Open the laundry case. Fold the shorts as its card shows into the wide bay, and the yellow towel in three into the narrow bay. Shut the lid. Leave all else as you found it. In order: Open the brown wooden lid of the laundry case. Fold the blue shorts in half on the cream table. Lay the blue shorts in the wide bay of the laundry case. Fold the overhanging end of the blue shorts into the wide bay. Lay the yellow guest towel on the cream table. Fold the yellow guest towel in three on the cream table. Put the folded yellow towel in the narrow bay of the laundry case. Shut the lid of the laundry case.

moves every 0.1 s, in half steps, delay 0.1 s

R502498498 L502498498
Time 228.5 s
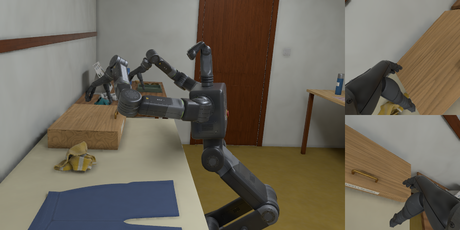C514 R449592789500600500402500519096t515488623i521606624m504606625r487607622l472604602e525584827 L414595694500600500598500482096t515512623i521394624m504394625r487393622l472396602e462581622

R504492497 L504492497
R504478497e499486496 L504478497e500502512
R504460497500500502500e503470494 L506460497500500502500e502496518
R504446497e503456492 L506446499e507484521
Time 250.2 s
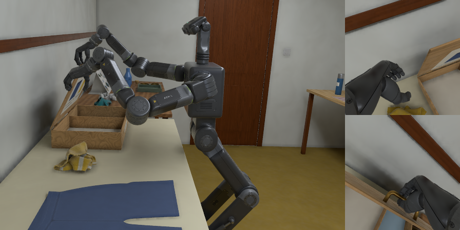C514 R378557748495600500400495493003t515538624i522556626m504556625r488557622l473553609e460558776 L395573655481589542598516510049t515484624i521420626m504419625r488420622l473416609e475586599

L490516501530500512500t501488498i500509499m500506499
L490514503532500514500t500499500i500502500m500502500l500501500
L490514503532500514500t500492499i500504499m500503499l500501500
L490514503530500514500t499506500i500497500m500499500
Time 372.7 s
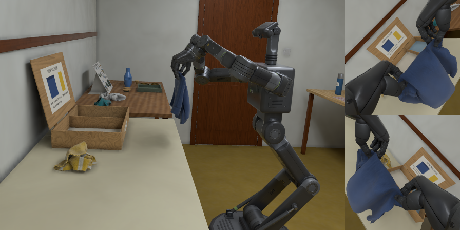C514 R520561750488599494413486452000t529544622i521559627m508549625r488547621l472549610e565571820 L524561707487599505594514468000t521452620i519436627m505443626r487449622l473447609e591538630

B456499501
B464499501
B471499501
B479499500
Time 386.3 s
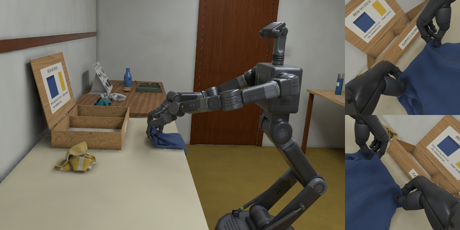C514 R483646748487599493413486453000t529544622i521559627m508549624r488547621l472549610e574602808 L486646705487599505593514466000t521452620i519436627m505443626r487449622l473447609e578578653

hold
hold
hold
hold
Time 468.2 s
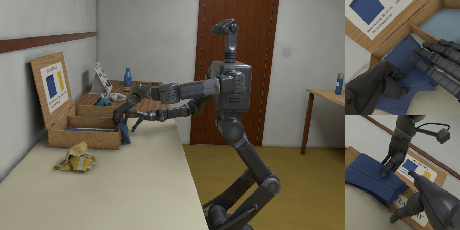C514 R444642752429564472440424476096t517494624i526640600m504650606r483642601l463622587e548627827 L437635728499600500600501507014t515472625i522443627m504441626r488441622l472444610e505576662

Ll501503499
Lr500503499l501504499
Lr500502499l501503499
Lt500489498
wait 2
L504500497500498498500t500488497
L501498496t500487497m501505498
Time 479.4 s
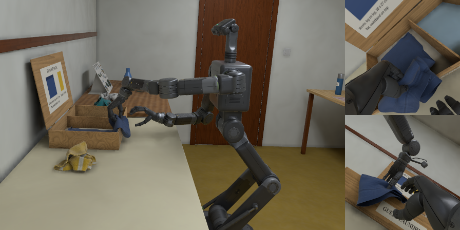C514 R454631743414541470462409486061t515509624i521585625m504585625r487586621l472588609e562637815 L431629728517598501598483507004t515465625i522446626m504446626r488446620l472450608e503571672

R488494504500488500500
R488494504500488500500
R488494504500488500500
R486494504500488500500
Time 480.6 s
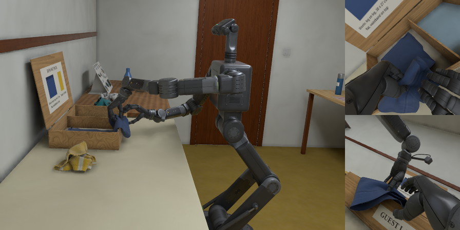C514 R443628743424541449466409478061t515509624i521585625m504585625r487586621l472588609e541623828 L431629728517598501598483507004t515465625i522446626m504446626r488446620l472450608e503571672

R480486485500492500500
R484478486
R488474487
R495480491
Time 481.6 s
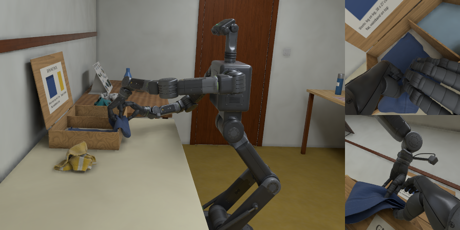C514 R438624740426541446467409476061t515509624i521585625m504585625r487586621l472587609e536621827 L431629728517598501598483507004t515465625i522446626m504446626r488446620l472450608e503571672

R502498498t500505500i500495500m500495500r500495500l500495500
Rt500504500i500495500m500495500r500495500l500495500
Rt500504500i500495500m500495500r500495500l500495500
Ri500495500m500495500r500495500l500495500
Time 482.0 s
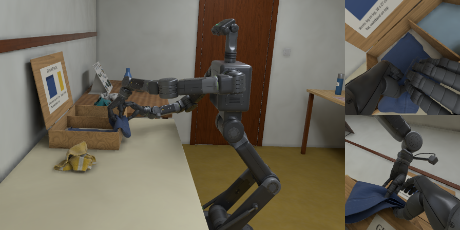C514 R438624740426541446467409476051t516512625i521578625m504578625r487579622l472579609e536621827 L431629728517598501598483507004t515465625i522446626m504446626r488446620l472450608e503571672

Rt499505500i500495500m500495500r500495500l500495500
Ri500495500m500495500r500495500l500495500
Rt499505500i500495500m500495500r500495500l500495500
R500496498t499506500i500495500m500495500r500495500l500495500
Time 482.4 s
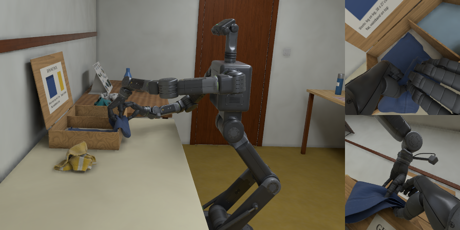C514 R438624740426541446467409476044t516513625i521572625m504572625r487572622l472573609e536621827 L431629728517598501598483507004t515465625i522446626m504446626r488446620l472450608e503571672

Ri500495500m500495500r500495500l500495500
Rt499507499i500495500m500495500r500495500l500495500
Rt499508499i500495500m500495500r500495500l500495500
Ri500495500m500495500r500495500l500495500
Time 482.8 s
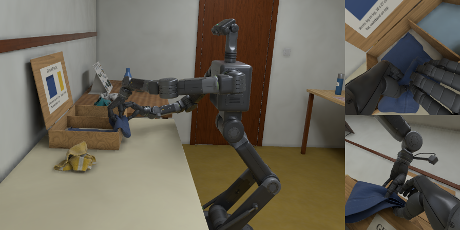C514 R438624740427541446467409476037t516514625i521565625m504566625r487566622l472567609e536621827 L431629728517598501598483507004t515465625i522446626m504446626r488446620l472450608e503571672

Rt499508500i500495500m500495500r500495500l500495500
Rt499508500i500495500m500495500r500495500l500495500
Rt499509500i500495500m500495500r500495500l500495500
Rt499510499i500495500m500495500r500495500l500495500
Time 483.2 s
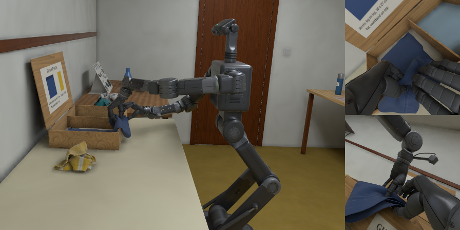C514 R438624740427541446466409476029t516515625i521559625m504560625r487560622l472560609e536621827 L431629728517598501598483507004t515465625i522446626m504446626r488446620l472450608e503571672

Rt499511499i500495500m500495500r500495500l501495500
Rt499512499i500495500m500495500r500495500l501495500
Ri500494500m500495500r500495500l500495500
Rt498512499i500494499m500495500r500495500l500495500
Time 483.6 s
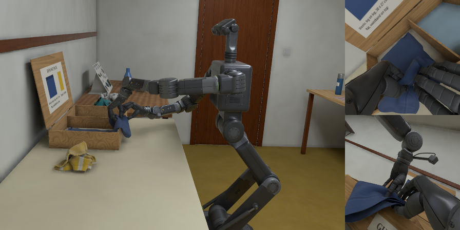C514 R438624740427542446466409476021t517518625i521553626m504553625r487554622l473554609e536621827 L431629728517598501598483507004t515465625i522446626m504446626r488446620l472450608e503571672

Rt498513499i500494499m500495500r500495500l500495500
Rt498515499m500495500r500495500
Rt499512499
Rt500509500
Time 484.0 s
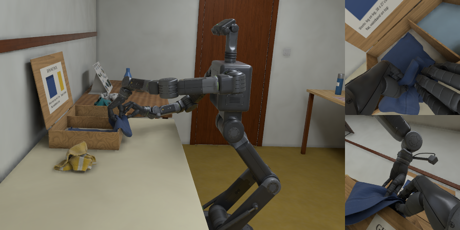C514 R438624740426541446467409476004t515528625i521547625m504548626r487548622l472549609e536621826 L431629728517598501598482507004t515465625i522446626m504446626r488446620l472450608e503571672

Rt501512497i499496498m500497498
Rt503528490i498488495m501493496
Rt505542479i497480489m501489493
Rt506546476i496478488m501488493
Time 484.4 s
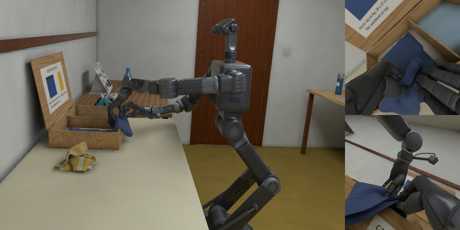C514 R438624740426541446467409476001t515530625i522546624m505547626r487547622l472549609e536621826 L431629728517598501598483507004t515465625i522446626m504446626r488446620l472450608e503571672

Ri495479488
hold
R502498498t506545476m501487492
Ri496477487
R500498498
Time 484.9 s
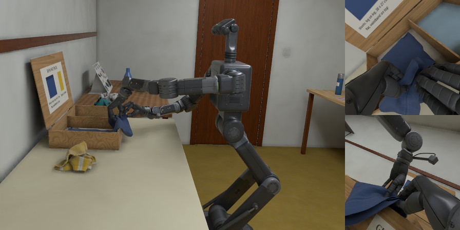C514 R438624740426541446467409476000t515532625i521547625m504547626r487547622l472549609e536621826 L431629728517598501598483507004t515465625i522446626m504446626r488446620l472450608e503571672

hold
hold
R502500498
hold
hold
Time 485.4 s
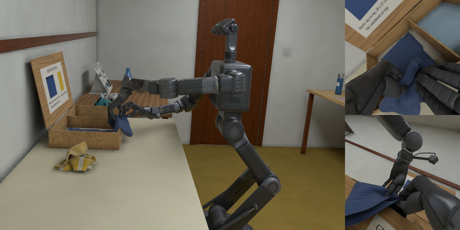C514 R437624740426541446467409476000t515532625i521547625m503547626r487547622l472549609e535620826 L431629728517598501598483507004t515465625i522446626m504446626r488446620l472450608e503571672

hold
R500498498
hold
hold
R502498498
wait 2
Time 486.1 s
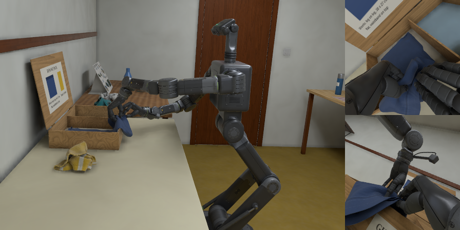C514 R437625740426541446467409476000t515532625i521547625m503547626r487547622l472549609e535620826 L431629728517598501598483507004t515465625i522446626m504446626r488446620l472450608e503571672

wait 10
Lt501483494i498507497m500502498r500496501l499495501
Lt500499498i499494499m500491499r500489501l499485502
Lt500512499i499484499m500484499r500488501l500478501
Lt500516500i500483499m500485499r500486500l501482500
Lt500516501i500485499m500489500l501491499
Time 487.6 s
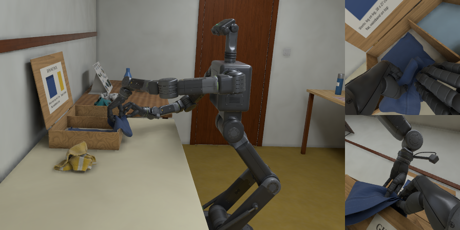C514 R437625740426541446467409476000t515532625i521547625m503547626r487547622l472549609e535620826 L431629728517598501598483507019t515469624i521436625m504434625r488435621l471432610e503571672

Li500493499m500496500r500494500l501495499
Li500499500
Li500502501l500498500
Lt499501500
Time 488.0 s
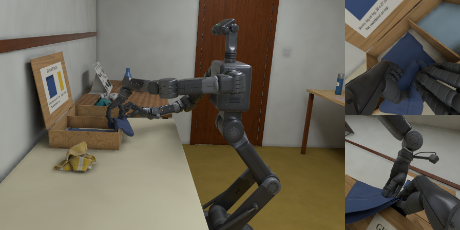C514 R437625740426541446467409476000t515532625i521547625m503547626r487547622l472549609e535620826 L431629728517598501598483507039t515481624i521426625m504427625r488427621l473425609e503571672

Lt500495499i500499500r500504500l500504500
Lt500489499i500502499m500502500
Lt501486498i500504499m500503500
hold
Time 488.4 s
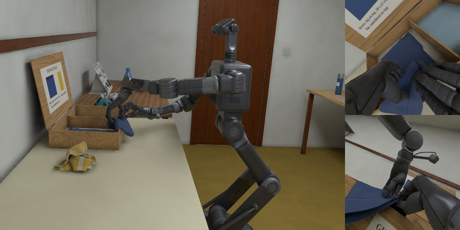C514 R437625740426541446467409476000t515532625i521547625m503547626r487547622l472549609e535620826 L431629728517598501598483507032t515474624i521427625m504428625r488431621l473428609e503571672

Lt500495499m500502500r500502500l500502500
Lt499500500m500502500r500503500l500503500
Lt499502501l500503500
Lt500503501r500502500
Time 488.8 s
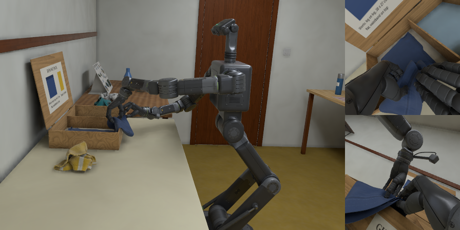C514 R437625740426541446467409476000t515532625i521547625m503547626r487547622l472549609e535620826 L431629728517598501598483507022t515468623i521430625m504431625r488433621l473431609e503571672

L503482496501500504500t500504501i500498500m500499500r500499500l500500501
L502450488499500510500t500512502i500492501m500491501r500491501l500494501
L506428481500502518500t500521501i500484501m500483501r500486501l500481500
L513430478499502522500t500523500i500483500m500481500r500482501l499479499
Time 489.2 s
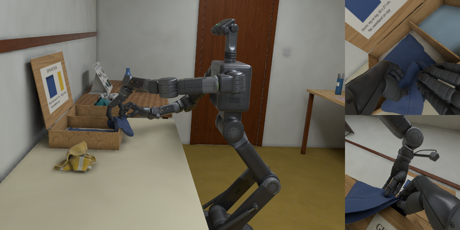C514 R437625740426541446467409476000t515532625i521547625m503547626r487547622l472549609e535620826 L431623726513599501599487507035t515476625i521425625m504427625r488429622l472428610e503567666

L523450477500504526500r500486500l500485498e508474438
L531472474500506528500r500490499
L535486473502510528500l501498499
L537490473502510528500
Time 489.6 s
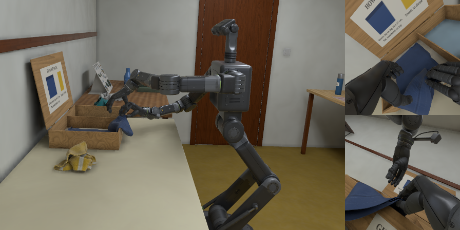C514 R437625740426541446467409476000t515532625i521547625m503547626r487547622l472549609e535621826 L435614722493600501600507504070t515495624i521411625m504411625r488412622l472409609e506564652

L539492473500510528500
L539492473500510530500l500501501
L539492473502510530500
L536492471502508530500l500501500
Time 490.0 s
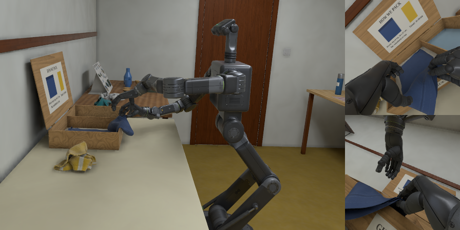C514 R437624740426541446467409476000t515532625i521547625m503547626r487547622l472549609e535621826 L442612716472596502596528497070t515496624i521411625m504410625r488410622l473409608e511567639

L536494471500508530500l500499500e528512452
L537498475500508528500
L535506477502508528500l500500501
L535516477504508530500l500501500
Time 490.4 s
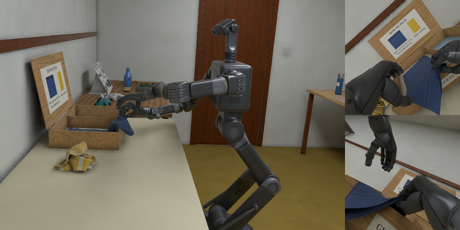C514 R437624740426541446467409476000t515532625i521547625m503547626r487547622l472549609e535621826 L448611711452588505587548491070t515496624i521410625m504410625r488410622l472408608e517571630

L536524479506508531500
L536526479506506531500l500498499
L536528479506506529500
L534526481506508529500l499496499e537540475
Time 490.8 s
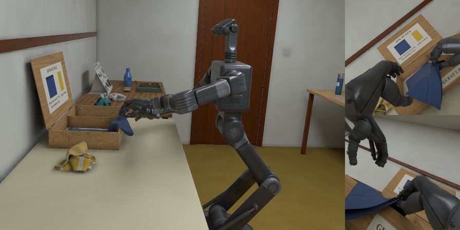C514 R437624740426541446467409476000t515532625i521547625m503547626r487547622l472549609e535621826 L455616707435575511574566490070t515496624i521410625m504410625r488410622l473412610e525581623

L534526481504508532500e537538479
L536528481504508532500e538540481
L536528481506506531500e536540485
L536528481506506531500
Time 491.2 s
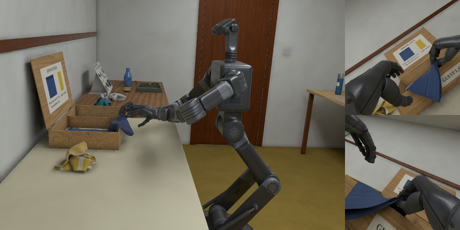C514 R437625740426541446467409476000t515532625i521547625m503547626r487547622l472549609e535620826 L461621703421559517558581488070t515496624i521410625m504410625r488410622l472409608e533589619

L528520484503506526500
L515510492502504514500
hold
hold
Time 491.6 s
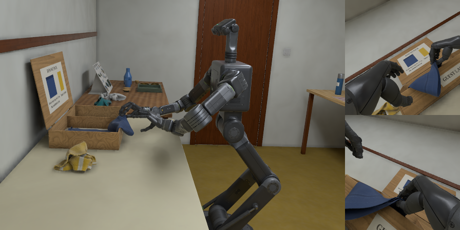C514 R437624740426541446467409476000t515532625i521547625m503547626r487547622l472549609e535620826 L466625700414546521545589489070t515496624i521410625m504410625r488410622l472408608e537593618

hold
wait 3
L500498502
hold
hold
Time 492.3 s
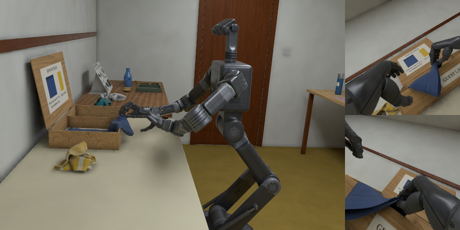C514 R437624740426541446467409476000t515532625i521547625m503547626r487547622l472549609e535620826 L465625701414546521545589489070t515496624i521410625m504410625r488410622l472408608e537593618

hold
R508492501492504497500
R516486502485510494500e537540475
R520484501483512492500e550550465
R520484501483510492500e548546463
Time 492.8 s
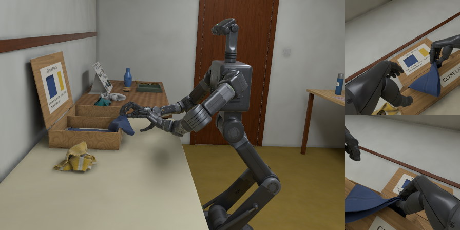C514 R439623740425539447463408484000t515532625i521547625m503547626r487547622l472549609e541626822 L465625701414547521545589489070t515496624i521410625m504410625r488410622l472408608e536593618

R519484504481510493500
R519484504481512493500
R519484504481512493500
R518486502483512494500
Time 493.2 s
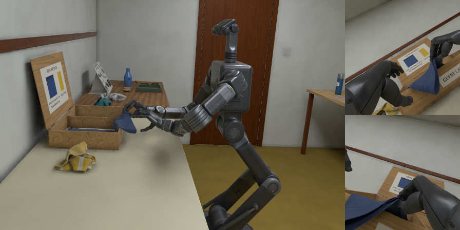C514 R442620740423537447457410499000t514532625i521547625m503547626r487547622l472549609e550634815 L465625701414546521545589489070t515496624i521410625m504410625r488410622l472408608e537593618

R517488504483512494500
R517490504481512494500
R519490504481512494500
R519490504481512494500 L502498502
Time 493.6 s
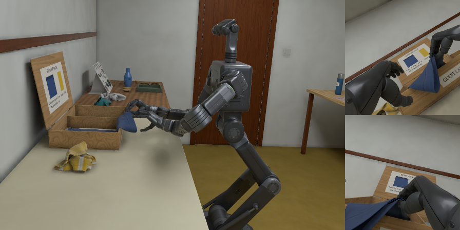C514 R446618741421534449454412514000t514532625i521547625m503548626r487547622l472549609e555637810 L465625701414546521545589489070t515496624i521410625m504410625r488410622l472408608e537593618

R517488504481512494500
R517488504481512494500
R516490502481512494500
R516492502481510496500
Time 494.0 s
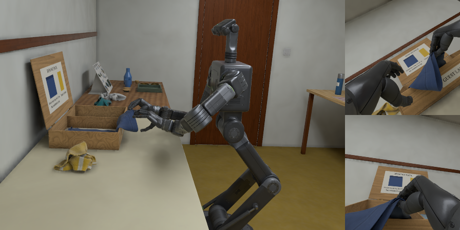C514 R449616742418531452452417529000t513533625i521547625m503548626r487547622l472549609e560639805 L465624701414546521545589489070t515496624i521410625m504410625r488410622l472408608e537593618

R510494503490506497500
R504496501496504499500
hold
R502498502
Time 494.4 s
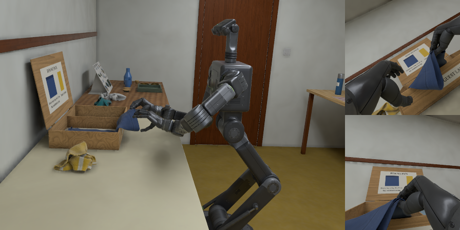C514 R451615742416529454452420537000t513533625i521547625m503548626r487547622l472549609e562640802 L465624701414546521545589489070t515496624i521410625m504410625r488410622l472408608e537593618

R502498502
hold
hold
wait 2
R496502501506498501500 L488486504496496488500t500496500i500503500m500502500r500502500l500502501
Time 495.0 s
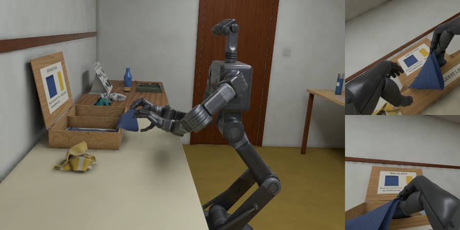C514 R451615742416529454452420537000t513533625i521547625m503548626r487547622l472549609e562640802 L465624701414546521545589489070t515496624i521410625m504410625r488410622l472408608e536593618

R492504501512496502500 L479474507495494476500t500495500m500501500r500504500l500504501
R490506501515496504500 L473466510494492471500t500484500i500509501m500504500
R490508501515496504500 L475470509494492469500t500498500i500502500m500501500e473458506
R490508499515496504500 L475468511494492469500t500502500m500503500e467454511
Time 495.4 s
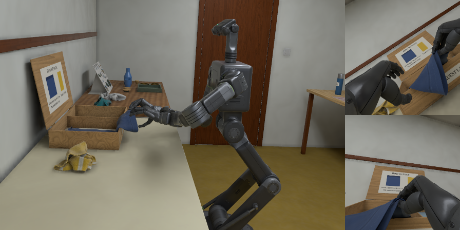C514 R449617742416531455454416528000t513533625i521547625m503548626r487547622l472548609e560639805 L461620702424563515562578489055t515485624i521417626m504413625r488414622l472413609e532587618

R490506499515496504500 L475468509494492471500e467454512
R490508499514496502500 L477472509494492471500e469456512
R490506499515496504500 L475470507496492470500e468454518
R492506499515496504500 L475472507496492470500
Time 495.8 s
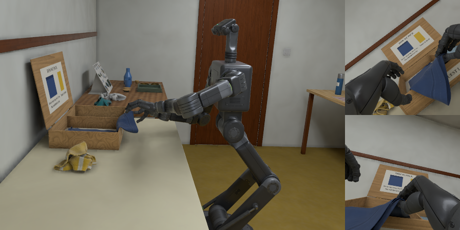C514 R446618741417534456455412518000t513533625i521547625m503548626r487547622l472549609e557638807 L456615703438578509577563490061t515491624i521415625m504415625r488414622l472413609e526577621

R492506499517496504500 L475476509496492470500
R490506499517496504500 L475488509496492468500
R490508499514496502500 L473502512498492470500
R492510499514496502500 L471508510498490470500
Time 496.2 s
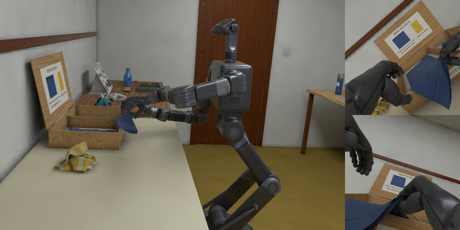C514 R444620741417537458457410506000t514533625i521547625m503548626r487547622l472549609e554637809 L451613705456590504589544494062t515491624i521415625m504415625r488414622l472412609e520570627

R492508499515496504500 L473508510500490470500
R492508499515496504500 L473506510500490470500e473476538
R492508499515496504500 L473508512500490470500e473478540
R492508499515496504500 L471506510498492472500e475480540
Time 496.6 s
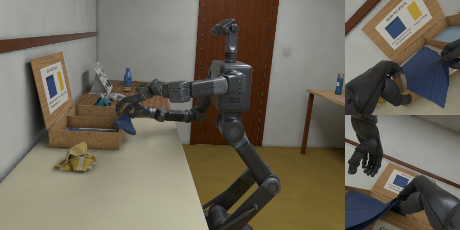C514 R442623741417539459460409495000t514533625i521547625m503548626r487547622l472549609e551635811 L445615707477597501597523500062t515491624i521415625m504415625r488414622l472412609e514566634

R492510499515496504500 L473508510498492472500
R492508499517498506500 L473508510500490472500
R494508499515498504500 L475508509500490472500
R496504501508498503500 L485504506500494482500
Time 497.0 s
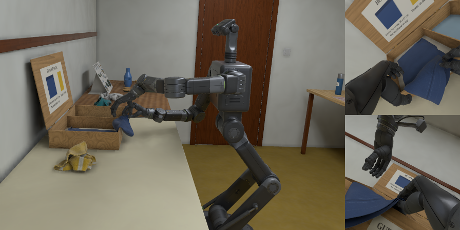C514 R440625741417540462463408485000t514533625i521547625m503548626r487547622l472549609e549634813 L440618709497600500600503507062t515491624i521415625m504415625r488414622l472412609e509564643

R500500500
hold
hold
hold
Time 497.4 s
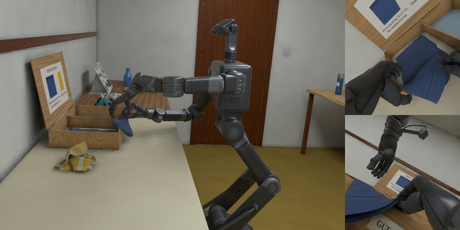C514 R440625741417540462463408483000t514533625i521547625m503548626r487547622l472549609e548634813 L439618709500600500600500507062t515491624i521415625m504415625r488414622l472412609e508564645

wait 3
L502498498
L502510498t500497500i500502500r500503500l500503500
L500530498t500489500i500506500m500503500
L497548496t500497500i500502500m500501500
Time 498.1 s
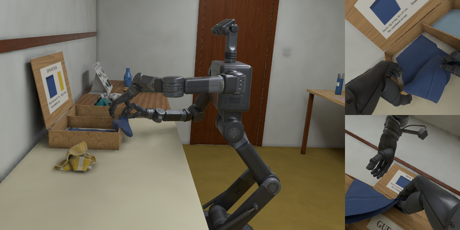C514 R440625741417540462463408484000t514533625i521547625m503548626r487547622l472549609e548634813 L439619709500600500600500507060t515490624i521416625m504415625r488416622l473414610e509566645

L497552496t500489499i500506500m500504500
L498552498t500504500i500499500m500501500
L498552498e501522506
L500540498
